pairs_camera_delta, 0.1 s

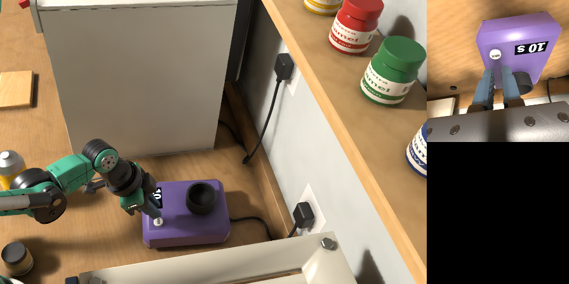R -108 119 741, 33 55 77, -20 -76 63, 10. Camera 764, 10 -65 -75

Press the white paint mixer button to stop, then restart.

position x=-14 y=-23 z=-33 grip=+40
